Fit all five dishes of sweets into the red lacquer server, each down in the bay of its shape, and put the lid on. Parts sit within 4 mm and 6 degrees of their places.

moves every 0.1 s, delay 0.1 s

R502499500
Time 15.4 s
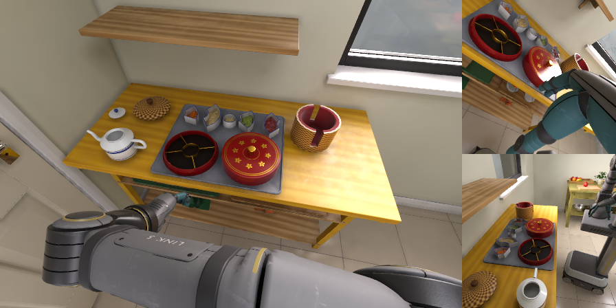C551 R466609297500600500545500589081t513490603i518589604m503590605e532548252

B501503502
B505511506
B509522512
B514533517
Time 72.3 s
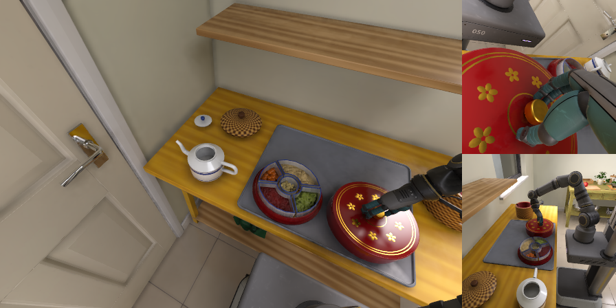C552 R601639307500600500400500494040t512513605i517566605m503566605e588561252

Rt500513500i500488500m500488500
Rt500512500i500488500m500488500
Rt500502499i500498500m500500499
Rt501508497i500497498m500500498
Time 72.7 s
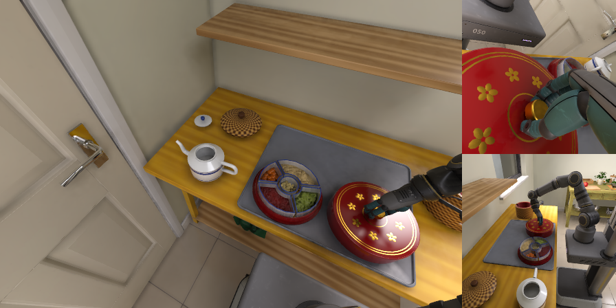C552 R601639307500600500400500494023t512522605i518557606m503556606e588561252

Rt502518493i500491496m500497497
Rt503524491i499486495m500493497
R500494500t502521492
R500488500t502520492i499484495m501492498
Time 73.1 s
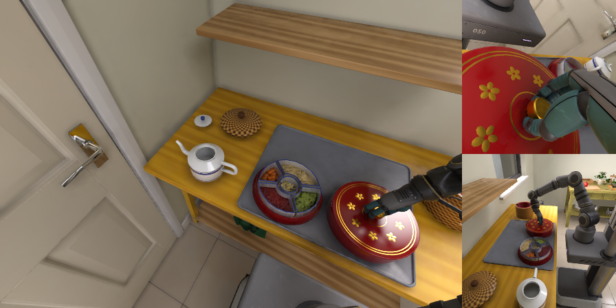C552 R601639307500600500400500494016t512527603i517557604m503554603e588561252

R500476500t502520493i500483495
R498466501i500482494
R492461504t503521492
R483464508
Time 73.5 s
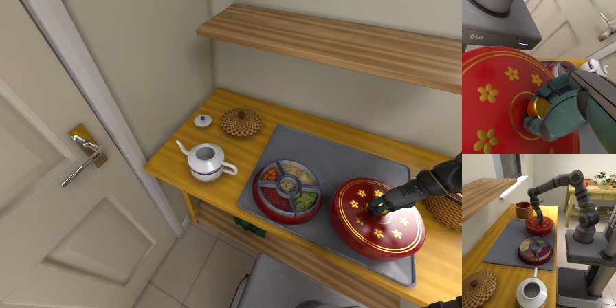C552 R600631307500600500400500494016t512526603i518556604m504553604e585559251

R468473515
R454483522
R441491528
R434496531
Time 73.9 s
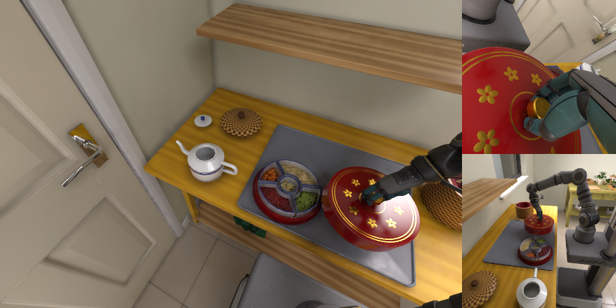C552 R586624314501600500400501494016t512526603i519556604m504554604e578556252

R429498533
R427499534
R427499534
R428499534
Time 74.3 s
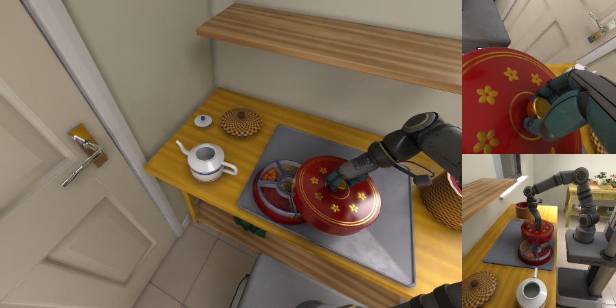C552 R565624324501600500400501494016t512526603i519556604m504554604e574554256

R435500530
R444501526t505522492i498483495
R460506519
R474511512
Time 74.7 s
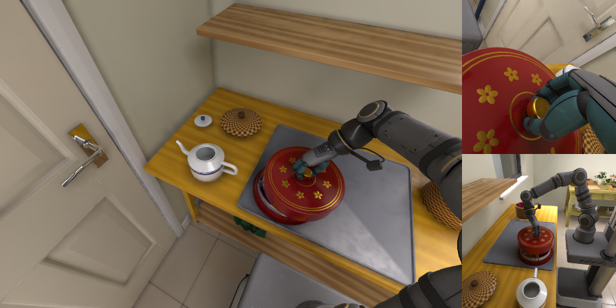C552 R550625331501600500400501494016t513526603i518557605m504553604e572555261

R487514506
R495514502
R499509501
hold
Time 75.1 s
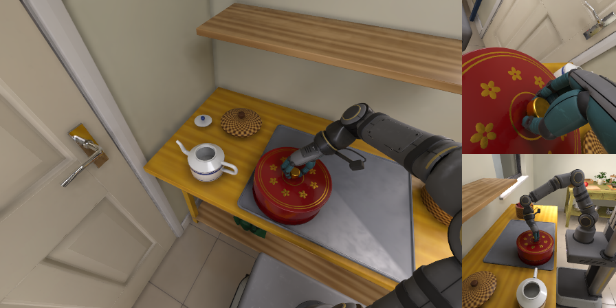C552 R546629333500600500400500494016t514526604i517557605m504553604e573556264

hold
hold
hold
R501501500499497501500
R502503501497495501500t502521491i500483494m500496499
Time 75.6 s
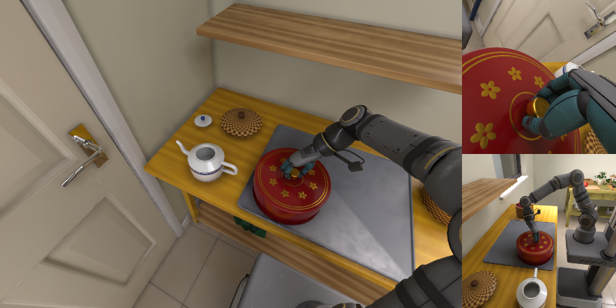C552 R546630333500600500400500494016t514526604i517557605m504553604e573557264

R502508501497495501500
R502511501
R501513500
R500513499
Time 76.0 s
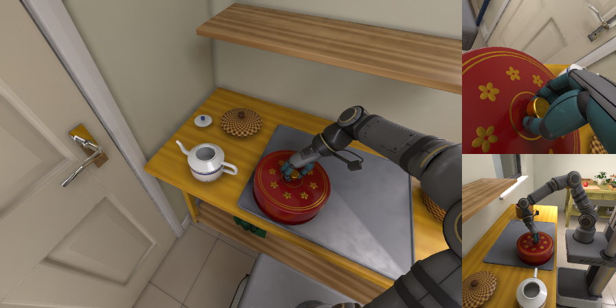C552 R546634333499600497401499489016t513526603i518556605m504553604e576559267

R500513499
R501511500
R501508500
R501506500
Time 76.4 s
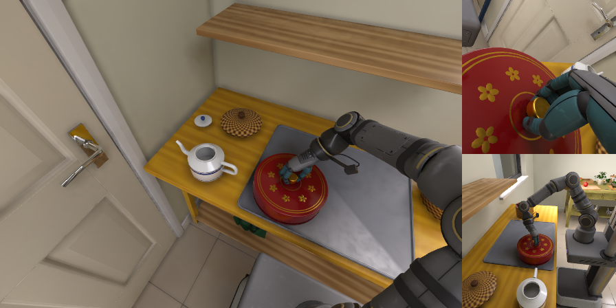C552 R546637333499600497401499489016t513526603i518556605m504553604e577560268

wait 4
Rt501511497i499491498m500498500
Rt500501500i500499500m500499500
Rt500499500i500501500m500501500
Rt500499500i500502500m500502500
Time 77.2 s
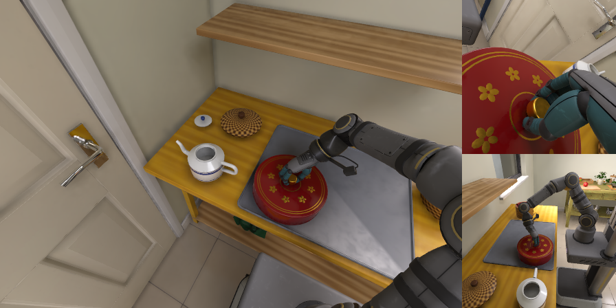C552 R546638333500600497401500489019t513525604i518558605m503554605e577560269

Rt500498500i500502500m500503500
Rt500497500i500502500m500504500
R501499500t500488500i500509500m500511500
R501498500t500485500i499513500m500515500
R501495500t500484500i499512500m501514500
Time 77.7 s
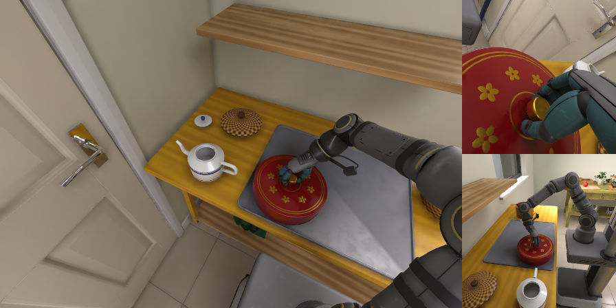C552 R546638333500600497401499489037t513516604i518566605m503564605e577560268

R500491500t500494500i500503500m500505500
R500484500t500500501i500497501m500499501
R500477499
R498468495i500497500
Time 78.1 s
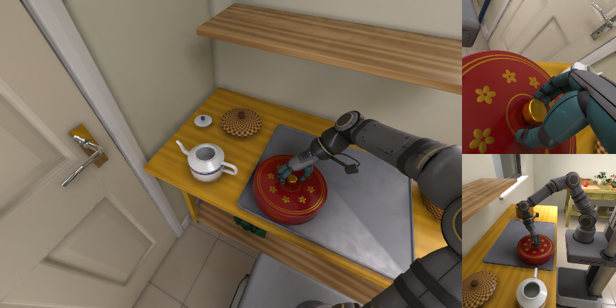C552 R546633333499600497401499489045t513511604i518568606m503568606e576559267

R495461488m500499500e487485480
R488456476
R483456464
R478461454
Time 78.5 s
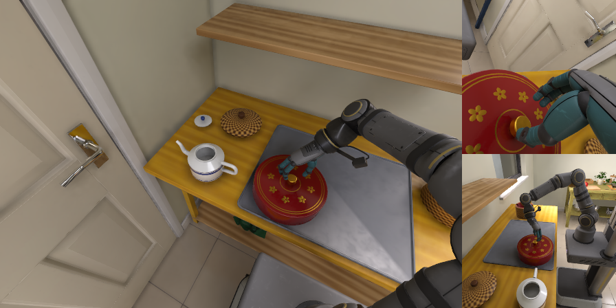C552 R544622328499600498401499489044t513511605i518567605m503568605e570554259

R475470450
R477480455
R481489464
R488495478
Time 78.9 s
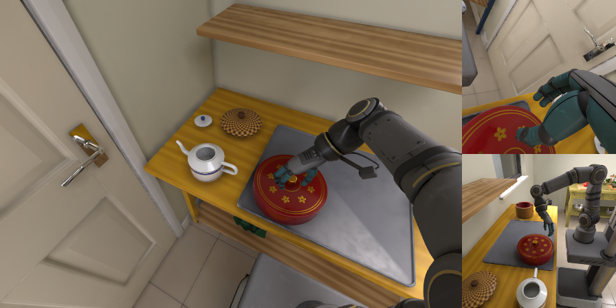C552 R536613313500600498401500489044t513511605i518567605m503568605e545548248

R494497488
hold
hold
hold
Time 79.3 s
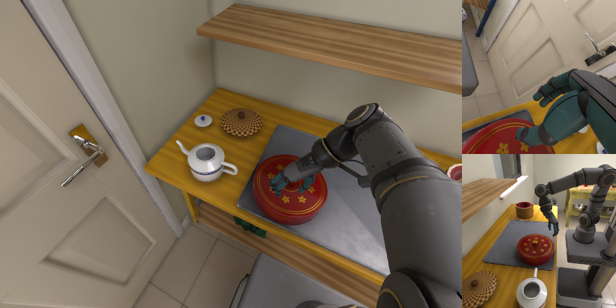C552 R535613311500600497401499489044t513511605i518567605m503568605e539548246

hold
hold
hold
hold
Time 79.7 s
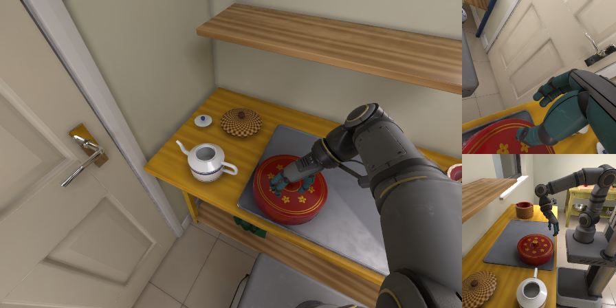C552 R535613311499600497401499489044t513511605i518567605m503568605e539548246

hold
hold
hold
hold
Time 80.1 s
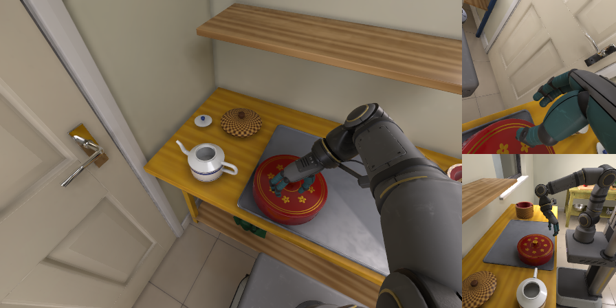C552 R535613311499600497401499489044t513511605i518567605m503568605e539548246

done
